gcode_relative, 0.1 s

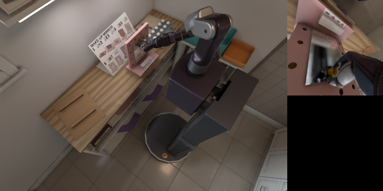R 526 -223 1030, 100 5 0, -3 61 -79, 15, tips 12 19 104, 13 57 105, 6 36 62, -8 34 55, -18 33 50. Base. Camera -18 352 1817, 30 -31 -90, -77 -64 -4

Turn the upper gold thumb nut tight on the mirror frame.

G91 G1 X0.0 Y1.3 Z-1.0 A11.0 B0.7 C0.0 S0.0
M100 (thumb) 2.2 14.1 -9.1
M100 (index) 2.3 -13.7 -9.3
M100 (middle) 0.0 0.0 -1.0
